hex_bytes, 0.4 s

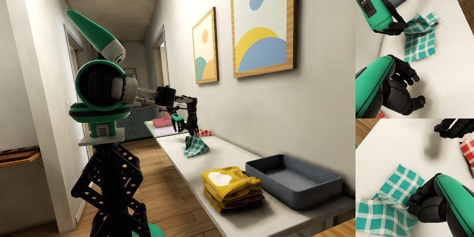R 73 299 1137, 13 87 -48, -21 50 84, 0, tips 14 43 124, 23 52 126, 3 49 126, -13 47 122, -28 49 110. L -31 310 1332, -1 100 0, -62 -1 79, 30, tips 15 -24 124, 21 -69 125, 4 -70 125, -12 -70 121, -28 -71 110. Base. Camera 408, -1 16 99, 100 9 0

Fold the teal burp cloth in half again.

7FF82A80E7CA8047FFFFF800800800800800800800800800800800800800800800800800800800800800AF8800800800800800800800800800800800800800800800800800800
